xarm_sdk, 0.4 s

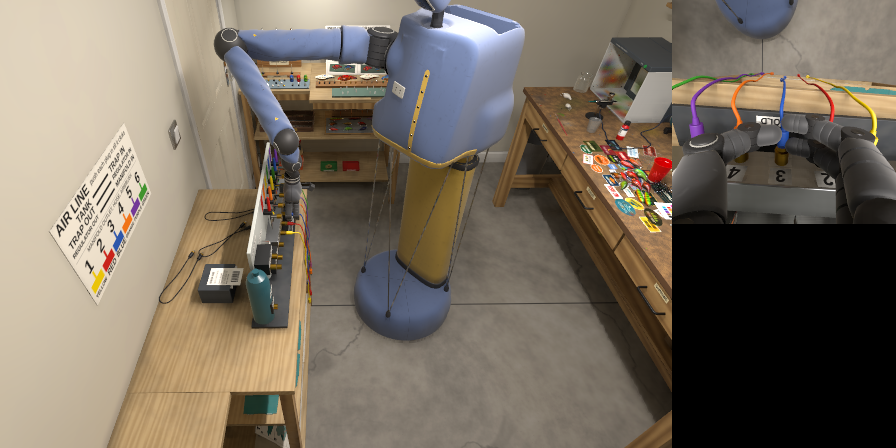R 582 -171 918, 2 -5 -100, 63 78 -2, 1, tips 0 -14 159, 15 6 161, -15 13 161. Base. Camera 1272 923 2076, -47 -56 -69, -77 64 0
arm.set_servo_cartesian([581.6, -170.9, 917.8, -178.9, 2.7, 141.2])
arm.set_gripper_position(7)
arm.move_thumb(0.0, -14.3, 159.4)
arm.move_index(15.2, 6.4, 161.0)
arm.move_middle(-15.2, 12.6, 161.0)
base.move(0.0, 0.0, 0.0)

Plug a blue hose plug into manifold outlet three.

arm.set_servo_cartesian([584.2, -173.2, 917.5, -178.9, 2.9, 141.1])
arm.set_gripper_position(0)
arm.move_thumb(0.0, 4.5, 146.1)
arm.move_index(15.2, -9.0, 150.8)
arm.move_middle(-15.2, -4.6, 150.8)
base.move(0.0, 0.1, 0.0)
